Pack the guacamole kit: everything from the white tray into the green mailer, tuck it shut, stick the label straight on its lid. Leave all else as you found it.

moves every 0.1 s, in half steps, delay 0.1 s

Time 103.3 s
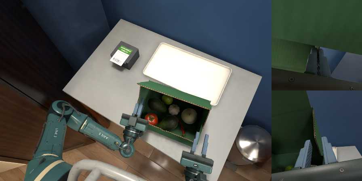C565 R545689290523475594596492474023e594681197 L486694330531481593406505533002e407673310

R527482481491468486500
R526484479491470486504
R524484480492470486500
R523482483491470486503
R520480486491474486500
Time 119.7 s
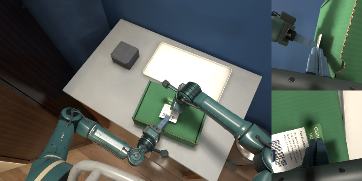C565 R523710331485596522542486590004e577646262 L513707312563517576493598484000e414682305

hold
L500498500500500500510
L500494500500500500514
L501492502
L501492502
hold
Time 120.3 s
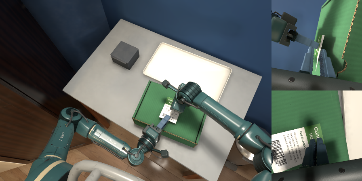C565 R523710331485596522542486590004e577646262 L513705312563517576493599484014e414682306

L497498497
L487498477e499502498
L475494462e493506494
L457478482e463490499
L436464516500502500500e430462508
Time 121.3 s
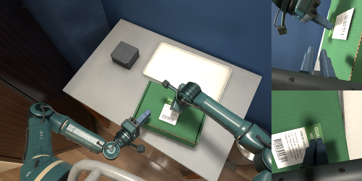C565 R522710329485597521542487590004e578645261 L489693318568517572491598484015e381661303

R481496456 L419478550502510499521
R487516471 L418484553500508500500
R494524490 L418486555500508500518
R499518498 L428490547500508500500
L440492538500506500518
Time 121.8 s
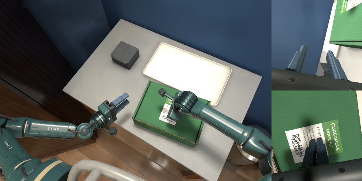C565 R519710322485596522542486590004e580645259 L467688333573516566491599486053e359645285

L462496525
L482500513500502500518
hold
L499500503
hold
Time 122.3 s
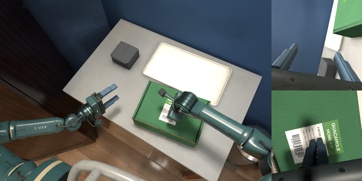C565 R519710322485596522542486590004e580645259 L460687337575516564490599486080e356642280

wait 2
R499506498
R496494489
R491482476
R484484463
R480498458
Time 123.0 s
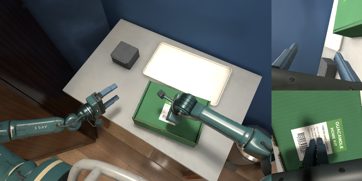C565 R517708317485596522542486590004e581644258 L460687337575516564490599486080e356642280

R487516471
R496524489
R499518498
hold
hold
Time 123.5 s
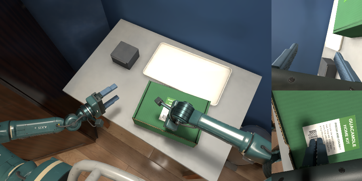C565 R515711313485596522542486590004e582645257 L460687337575516564490599486080e356642280

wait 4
R500500500498500501514
R502464499e503472501
R509424495500500500526
R533416485
R560436473500500500523
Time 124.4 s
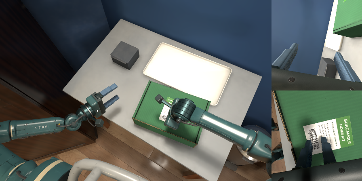C565 R516703313485597521542487590025e583640257 L460687337575516564490599486080e356642280

R580454467
R588462462500500500522
R591464459
R593466458500500500523
R594466460
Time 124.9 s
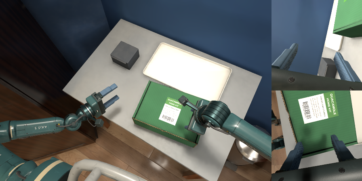C565 R539688303485596522542486590068e600634234 L460687337575516564490599486080e356642280

R586468463497500499500
R553480476
R518494491
hold
hold
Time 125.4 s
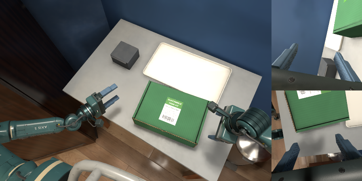C565 R554683296485597521542487590080e604633223 L460687337575516564490599486080e356642280

hold
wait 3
L502498499
hold
L500500500
hold
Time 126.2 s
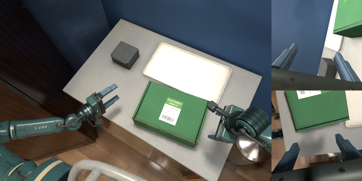C565 R554683296485597521542487590080e604633223 L460687337575516564490599486080e356642280

hold
hold
L500500500
hold
hold
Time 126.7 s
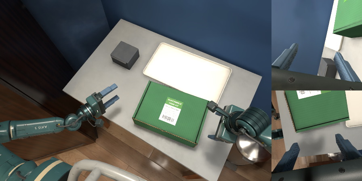C565 R553683296485597521542487590080e604633223 L460687337575516564490599486080e356642280

hold
hold
hold
hold
hold
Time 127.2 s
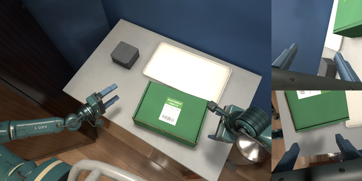C565 R553683296485597521542487590080e604633223 L460687337575516564490599486080e356642280

done
